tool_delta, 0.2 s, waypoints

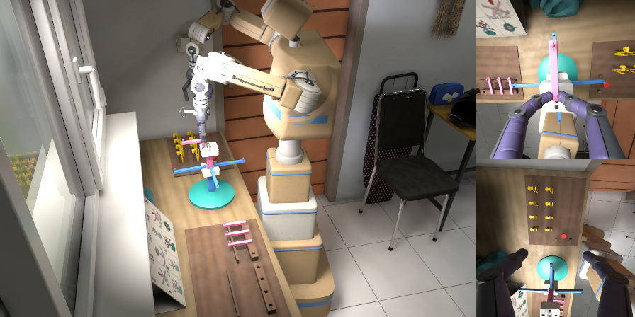R -192 828 1715, 0 100 0, 97 0 24, 90, tips 0 -53 146, 0 53 147. L -153 867 1414, -2 100 -4, -24 3 97, 5, tips 0 11 145, 0 -11 146. Base. Camera 1177, 0 57 82, 100 1 0

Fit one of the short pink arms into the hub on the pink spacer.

R500500500500500500499t500499500i500500500 L500500503501501499495t500471482i500545465 B500500500
